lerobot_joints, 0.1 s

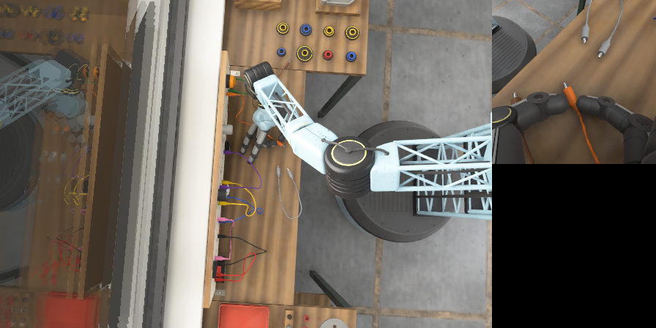R joints -8 102 -53 67 -90 -94 85, 675 -89 9, -28 62 -73, 86 50 10, 9, tips 0 -19 158, 30 124 158, 0 13 160, -30 125 156. Torso joints 805. Base. Camera 792 120 1467, 0 -9 -100, -100 -3 1
{"j1.pos": -8.5, "j2.pos": 101.9, "j3.pos": -53.0, "j4.pos": 67.1, "j5.pos": -90.0, "j6.pos": -94.4, "j7.pos": 84.6, "grip.pos": 6, "thumb_x.pos": 0.0, "thumb_y.pos": -18.9, "thumb_z.pos": 157.6, "index_x.pos": 30.3, "index_y.pos": 123.6, "index_z.pos": 158.0, "middle_x.pos": 0.0, "middle_y.pos": 13.0, "middle_z.pos": 160.4, "ring_x.pos": -30.3, "ring_y.pos": 125.1, "ring_z.pos": 156.3, "t1.pos": 805.0, "forward.pos": 0.0, "left.pos": 0.0, "turn_left.pos": 0.0}

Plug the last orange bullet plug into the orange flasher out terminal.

{"j1.pos": -8.3, "j2.pos": 102.2, "j3.pos": -52.9, "j4.pos": 66.6, "j5.pos": -89.9, "j6.pos": -94.4, "j7.pos": 85.1, "grip.pos": 4, "thumb_x.pos": 0.0, "thumb_y.pos": -19.9, "thumb_z.pos": 157.6, "index_x.pos": 30.3, "index_y.pos": 125.3, "index_z.pos": 157.1, "middle_x.pos": 0.0, "middle_y.pos": 12.0, "middle_z.pos": 159.4, "ring_x.pos": -30.3, "ring_y.pos": 124.8, "ring_z.pos": 157.6, "t1.pos": 804.8, "forward.pos": 0.2, "left.pos": 0.0, "turn_left.pos": 0.0}
